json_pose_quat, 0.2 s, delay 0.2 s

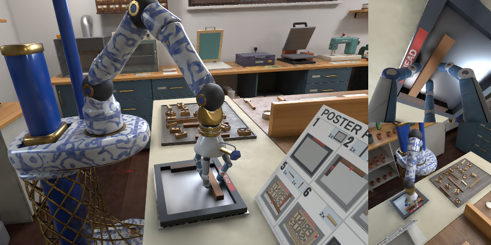R 420 -309 25, 0 -2 -100, -100 -7 1, 39, tips 0 -28 146, 24 13 147, -24 14 146. Base. Camera 298 -879 452, 8 92 -39, 99 -11 -4
{"arm": {"position": [0.420, -0.309, 0.025], "rotation": [0.009, 0.731, -0.682, 0.005], "gripper": 0.039, "thumb": [0.000, -0.028, 0.146], "index": [0.024, 0.013, 0.147], "middle": [-0.024, 0.014, 0.146]}, "base": [0.000, 0.000, 0.000]}

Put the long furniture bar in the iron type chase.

{"arm": {"position": [0.418, -0.309, 0.027], "rotation": [-0.096, 0.727, -0.674, 0.090], "index": [0.023, 0.013, 0.147]}}
